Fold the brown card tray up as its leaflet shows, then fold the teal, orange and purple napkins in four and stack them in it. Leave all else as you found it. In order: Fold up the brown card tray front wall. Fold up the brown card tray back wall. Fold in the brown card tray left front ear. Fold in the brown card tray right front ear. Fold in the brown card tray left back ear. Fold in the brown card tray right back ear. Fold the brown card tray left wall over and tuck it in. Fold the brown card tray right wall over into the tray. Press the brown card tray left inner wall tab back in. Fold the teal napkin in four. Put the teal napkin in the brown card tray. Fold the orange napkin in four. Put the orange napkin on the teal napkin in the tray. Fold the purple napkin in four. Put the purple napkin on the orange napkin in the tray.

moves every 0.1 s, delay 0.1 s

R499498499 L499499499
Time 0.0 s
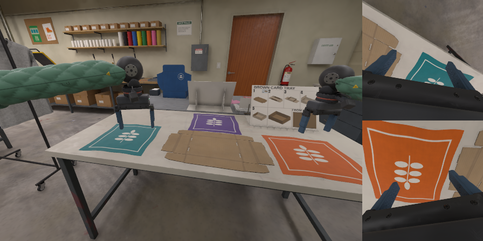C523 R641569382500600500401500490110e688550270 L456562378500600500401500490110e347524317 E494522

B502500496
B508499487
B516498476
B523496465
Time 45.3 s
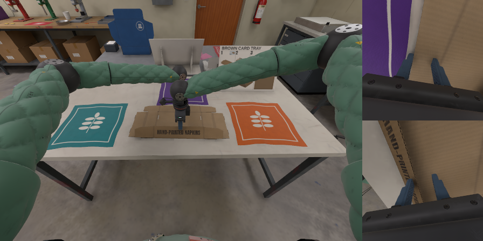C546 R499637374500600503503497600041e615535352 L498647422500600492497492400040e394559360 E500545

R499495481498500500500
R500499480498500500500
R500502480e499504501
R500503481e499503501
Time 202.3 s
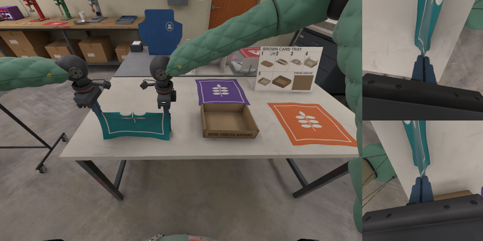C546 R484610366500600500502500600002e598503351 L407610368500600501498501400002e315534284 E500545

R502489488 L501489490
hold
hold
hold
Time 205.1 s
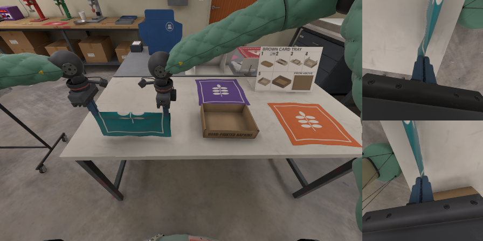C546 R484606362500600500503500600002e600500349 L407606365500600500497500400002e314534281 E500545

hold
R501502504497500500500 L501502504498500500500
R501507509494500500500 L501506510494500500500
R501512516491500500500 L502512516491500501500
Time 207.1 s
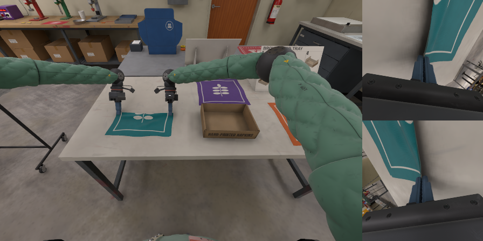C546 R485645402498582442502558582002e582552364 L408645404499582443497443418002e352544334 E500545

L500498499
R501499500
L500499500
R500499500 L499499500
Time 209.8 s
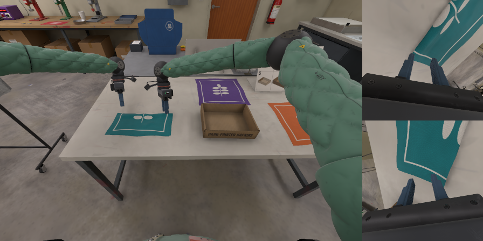C546 R478632393502593464458534584036e587539362 L416632411501590457542461418036e353532334 E500545

R493493481507486506504 L510492499506486507504e507495505
R492492481508485506500 L510493500506486507500
R492493482508485506500 L511493500505486506500
R488496485506485504500 L513496498505485505500e503506504
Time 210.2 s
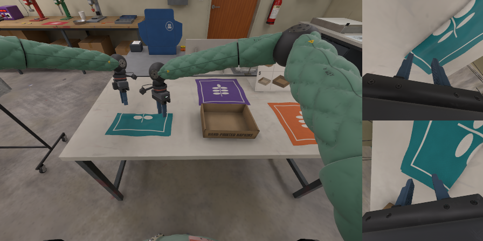C546 R475629386501597474440521577040e588536362 L420630411500593464559471425040e353529333 E500545

R484500488505485502500 L514498496505485504503e499515503
R480501489505485502500 L515500496505484503500
R480500490505484502504 L516501496506484503500
R482500491505484502500 L517499495506485503500
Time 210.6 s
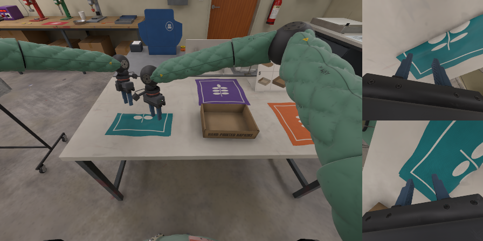C546 R467630381502598482423513563040e584535363 L426630410502596472577480439043e351530332 E500545

R482500490505484502505 L516499495505485503503
R481500489505484502500 L516500495505484503500
R481500490506485501500 L515500496505484503500
R480500490506485501500e477500502 L515499496505484503500
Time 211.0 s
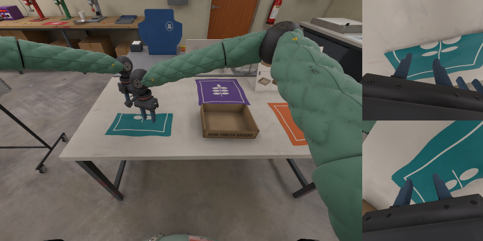C546 R458630378503599491410507543045e576535364 L432631408503598481590489458046e351528332 E500545

R481500490505484502503e478503502 L515499495505485503500
R481500490505484502500e479505502 L516500495505485504500
R481500491505484502500e480504502 L516500496505485503504e509503508
R481499491505484502500 L516500496506485503500e507505507
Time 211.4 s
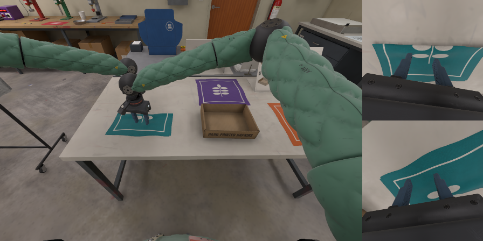C546 R450631374502600499402503520048e568534364 L439631407502599489598496480046e353525333 E500545

R481499491505485502500 L514500495505485503500
R488499493503491501500 L509498497503491502500
hold
hold
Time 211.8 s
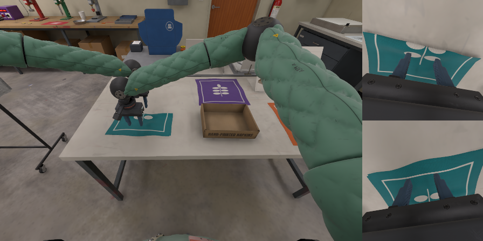C546 R443631371500600505400500503048e562533365 L443631406500600495600500497050e355523334 E500545

L501499499500500500500
hold
hold
hold
hold
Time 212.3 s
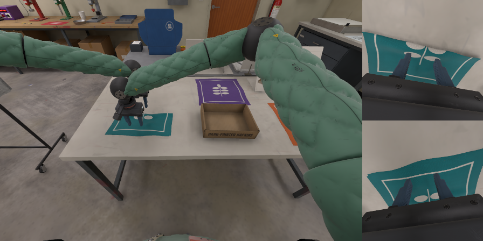C546 R443631371500600505400500503048e562533365 L443631406500600495600500497050e355524334 E500545

hold
R501498498 L502497499
L502497498
hold
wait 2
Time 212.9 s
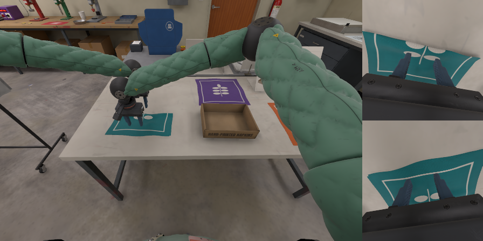C546 R443631371500600505400500503048e562532365 L444631406500600495600500497050e355523334 E500545

R501507498501501500500 L502507498
R500515496 L503516497500501500500
R500519496500501500500 L503520496500502501500
R500519497500502500500 L502519496
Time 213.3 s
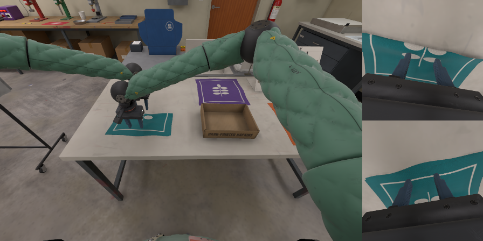C546 R443637370501600505400500504048e560536365 L444637405500600494600500495050e356526335 E500545

R500519496 L503518495501502500500
R500517496501501501500 L503518495e503520507
R500512497 L502513496e500523505
R501508498500501500500 L501507499e501521505
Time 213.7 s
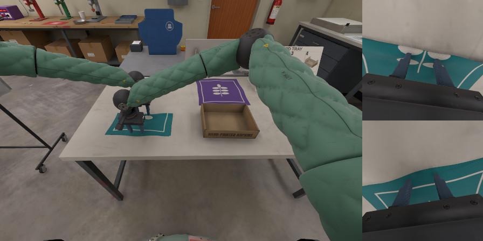C546 R443644369500600506400500506048e559540365 L445645403500600495600500493050e356530336 E500545

R501506499 L501505499e501517504
R501504500 L501504499e504511505
R501502499 L501502499
L501500499
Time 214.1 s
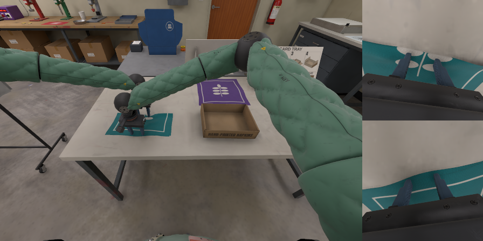C546 R443647369500600506400500507048e559542366 L445647404500600495600500494050e355535337 E500545

hold
R501500499500500500494 L501500499500500500492
hold
hold
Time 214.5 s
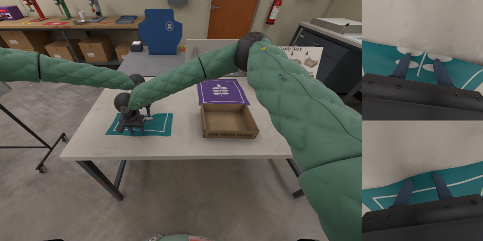C546 R443647369500600506400500507042e558542366 L445647404500600495600500494050e355535337 E500545

hold
R501500499500500500492 L500500499500500500493
hold
R501500499500500500493 L501500499500500500492
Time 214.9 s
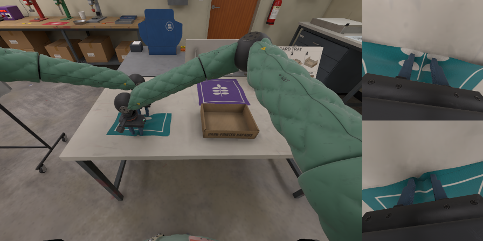C546 R443647369500600506400500507035e558542366 L445647404500600495600500493036e355535337 E500545

hold
R501500499500500500492 L501500498500500500493
hold
hold
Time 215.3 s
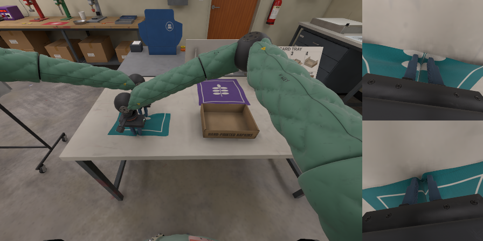C546 R443647369501600506400500507021e558542366 L445647404500600496600500493022e355535337 E500545

R501500499500500500493 L500500499499500501492
hold
L501500498500500500500
hold
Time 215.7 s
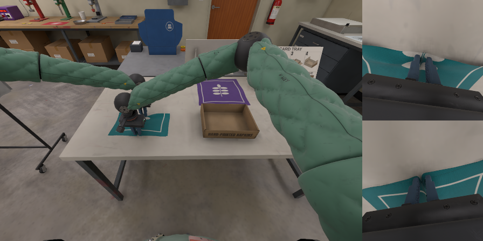C546 R443647369501600506400500507014e558542366 L445647404499600495600500493014e355535337 E500545

R500500499500500500494 L500500499500500500495
hold
L501500499500500501497
hold
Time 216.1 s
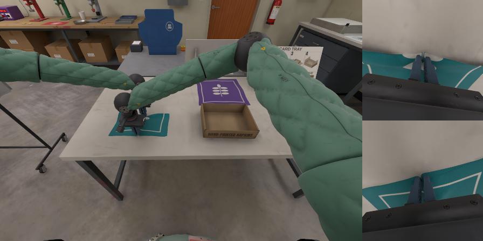C546 R442647369501600506400500507007e558542366 L445647404500600495600500493006e355535337 E500545

R501500499500500500495
hold
hold
L500500499500500500490
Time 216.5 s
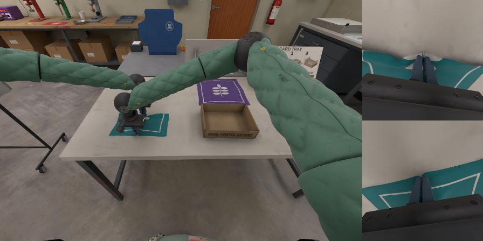C546 R442647369501600506400500507002e558542366 L445647404499600495600500493005e355535337 E500545

hold
hold
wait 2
R501494499 L501494499
R501487499 L501487498
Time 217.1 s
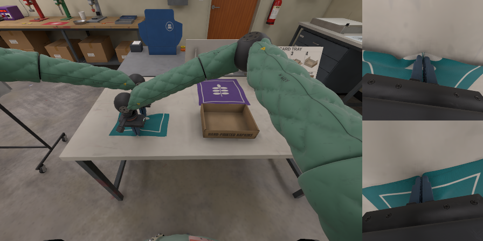C546 R442647369501600506400500507002e558542366 L445647404499600495600500493004e355535337 E500545

R502478499 L502478499
R505471498 L504470499
R507466498 L506466499
R508463499e510483498 L509463499500499500500e505487501
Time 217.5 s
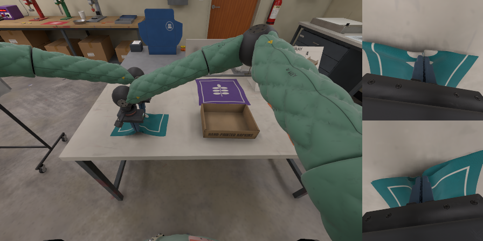C546 R444637369501600506400500507002e561537365 L446637403499600495600500493002e354532335 E500545

R511462499500499500500e512481497 L511461499e507485502
R514460499e516482496 L514460500e509485504
R518458500e520484496 L517458500
R521459500e523483495 L520459500
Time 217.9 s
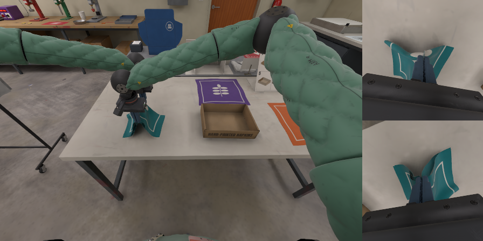C546 R449620369500600506400500506002e567527363 L451621404500600495600500494002e355524334 E500545

R524461500499499500500e524484494 L523461500500499500500
R527462500 L527462500
R530465499500499500500 L530465500
R533467499 L533467500500499500500
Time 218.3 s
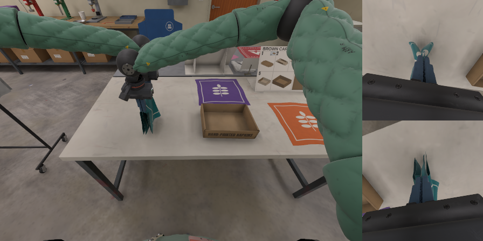C546 R459604370500600506400500505002e579517360 L461604404500600495600500495002e360515336 E500545

R537469500 L536469500
R540474500e536493489 L539473501
R543478500500499500500e538495487 L542478500
R546482499e542498485 L546481499
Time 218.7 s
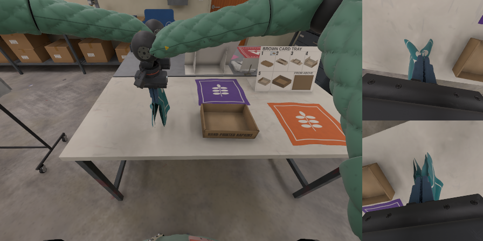C546 R475592370500600506400499504002e596511354 L476592405500600495600500496002e370509340 E500545

R547486498e543501484 L548486499500499500500
R548488499e542503483 L548489499
R548492499e543506482 L548492499
R547495499e542509481 L547495499
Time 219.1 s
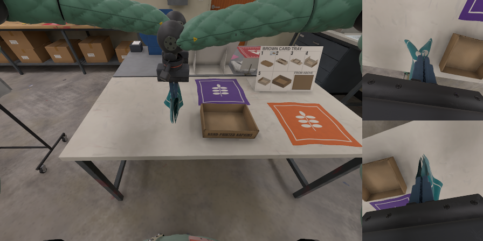C546 R498586370499600506400499504002e620509343 L499587404499600495600501497002e390505349 E500545

R546497499e540509480 L547497499
R545498499 L545498499
R542499498 L542499499e541505514
R537500498 L537500499e537506512
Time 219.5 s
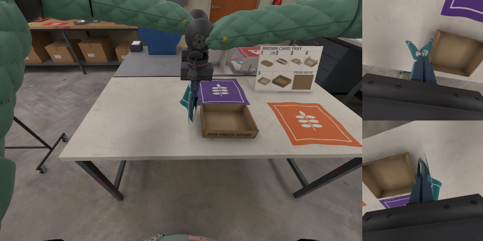C546 R516586370499600506400499504002e634511335 L517586404499600495600501497002e403504353 E500545

R530501498 L530501499e532507510
R524501499 L523501499e527509509
R512501499 L512500499
R503499499 L503499499
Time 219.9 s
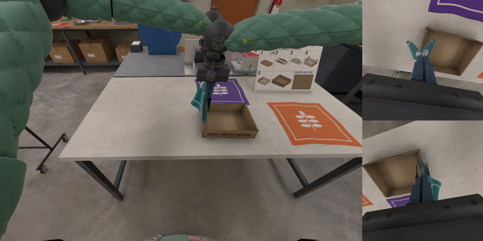C546 R528587370499600506400499504002e645514327 L529587404499600495600501497002e415504356 E500545

hold
hold
hold
hold
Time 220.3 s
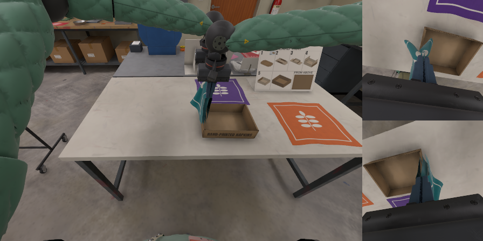C546 R529587369500600506400500504002e647514326 L530587404500600495600500497002e416504356 E500545

R499499498
R497499499 L498499499
hold
hold
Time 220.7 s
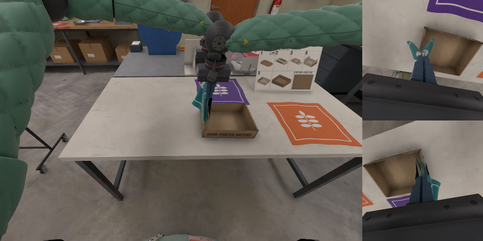C546 R528587370500600506400499504002e646514326 L529587404499600495600500497002e416505356 E500545

R499498498
hold
hold
L499498499
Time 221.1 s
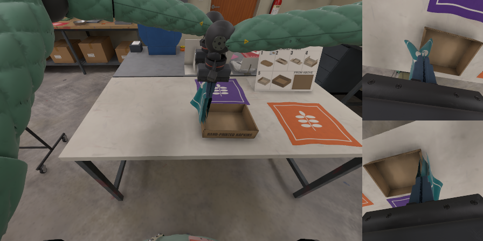C546 R528587369500600506400499504002e646514326 L530587404499600495600500497002e416505356 E500545

hold
hold
hold
hold
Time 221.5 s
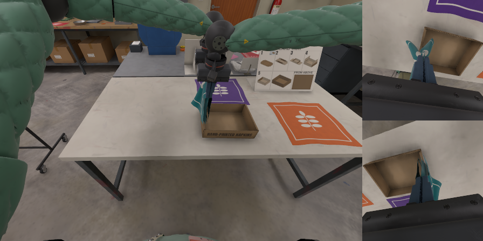C546 R528587369500600506400499504002e646514326 L529587404499600495600500497002e416504356 E500545

hold
hold
hold
hold
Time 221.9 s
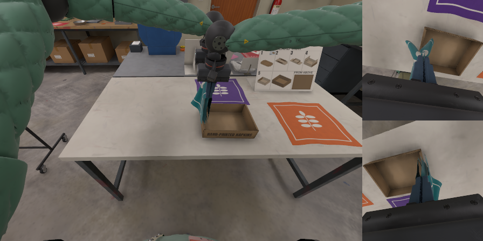C546 R528587369500600506400499504002e646514326 L529587404499600495600500497002e416504356 E500545

hold
hold
hold
hold
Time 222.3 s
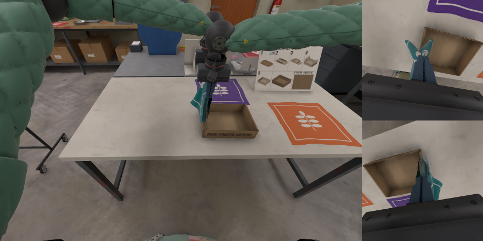C546 R528587369500600506400499504002e646514326 L529587404499600495600500497002e416504356 E500545

R505509503500500504500 L505508503501500505500
R510519506500500509500 L510519506501500509500
R513527505500500512500 L514527504500500512500
R511529501500500512500e523532487 L511529501500500512500
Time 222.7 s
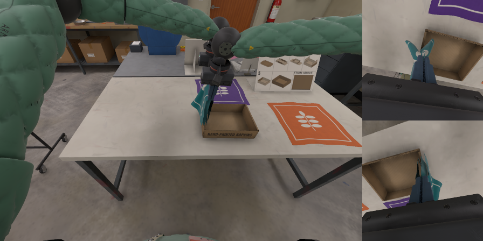C546 R532595372489599506401489504002e654523322 L533595406488599495599512497002e428506359 E500545

R507529499501500511500e519528488 L507529499501500510500
R504527498501500510500 L504527499501500509500
R505525497500500508500 L505524498501500508500
R509522498500500507500 L509522498501500507500
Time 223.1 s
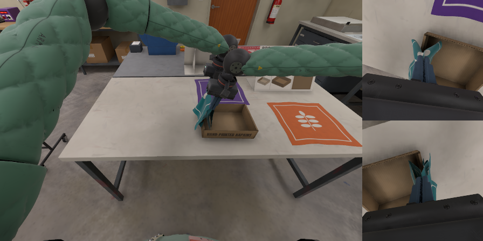C546 R535607371474596506403474503002e662534316 L536608406474596496597526497002e440511360 E500545

R516519499500500506500 L516519498501500506500
R522515498501500505500 L522515499501500505500
R527516498501500503500e519515477 L526515499501500504500
R528518498500500502500e517513478 L528518498
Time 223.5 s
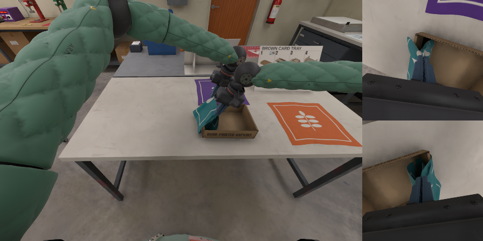C546 R544616371467594507406467503002e670541306 L545616406466594496594534497002e454517361 E500545

R528521498499500502500e515515479 L529521498500501502500
R529524498500500502500e514518478 L529524499500501502500
R530527499e512516480 L530527499501500501500
R531528498e510514482 L530529498
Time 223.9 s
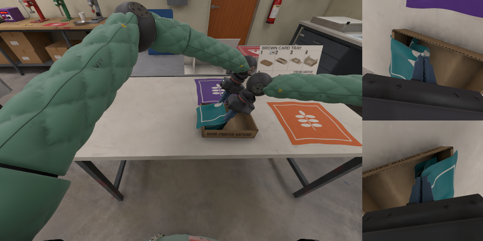C546 R556624371464593507407464503002e675545298 L557624406464593496593536496002e466524361 E500545

R530527498 L529528498e536544498
R527525498 L527525498e530547497
R524523498 L524523498
R523519498 L522519499
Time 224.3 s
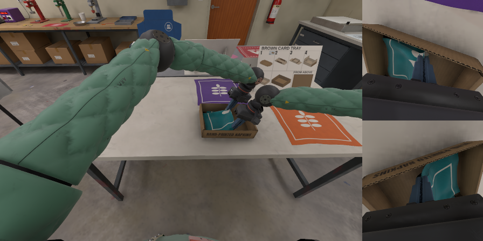C546 R568638370464593507407464503002e680550289 L570638405464593496593536497002e478539360 E500545

R520513498 L519513499
R516508498 L516508498e524527491
R508503499 L508503498e517524495
L501500500e511516496
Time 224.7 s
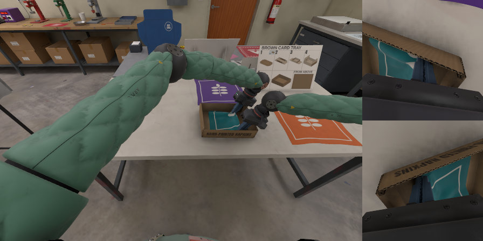C546 R576643370464593507407464503002e682553283 L578643405464593496593536497002e487547357 E500545

hold
hold
hold
hold
